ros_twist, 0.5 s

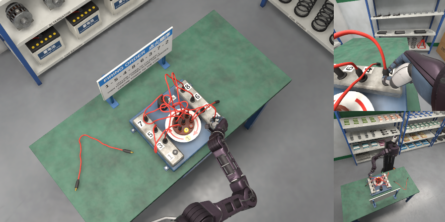R 359 -583 106, 69 -12 -72, -17 -99 0, 3, tips 14 29 103, 13 50 104, 5 38 53, -9 36 47, -18 35 42. Base. Camera 59 15 1744, 28 -26 -93, -66 -75 1

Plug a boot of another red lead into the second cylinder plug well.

twist: {linear: {x: -0.002, y: 0.005, z: -0.037}, angular: {x: 0.00, y: 0.00, z: 0.00}}
gripper: {position: 0.000}
thumb: {thumb_x: -0.002, thumb_y: -0.008, thumb_z: 0.006}
index: {index_x: -0.002, index_y: 0.006, index_z: 0.004}
middle: {middle_x: 0.000, middle_y: 0.000, middle_z: 0.000}
ring: {ring_x: 0.000, ring_y: 0.000, ring_z: 0.000}
little: {little_x: 0.000, little_y: 0.000, little_z: 0.000}
cmd_vel: {linear: {x: 0.000, y: 0.000}, angular: {z: 0.000}}
